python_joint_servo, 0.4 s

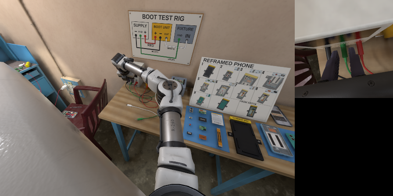R joints -25 95 -93 59 70 -80 66, 723 569 69, 44 14 -88, 34 -94 2, 20. Torso joints 608. Base. Camera 236 50 545, 59 44 -68, 60 -80 0
arm.servo_j([-0.438, 1.666, -1.622, 1.027, 1.229, -1.389, 1.154])
arm.gripper.move(0.020)
torso.move(0.608)
base.move(0.000, 0.000, 0.000)

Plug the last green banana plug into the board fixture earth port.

arm.servo_j([-0.234, 1.702, -1.520, 1.334, 1.441, -1.454, 0.663])
torso.move(0.606)
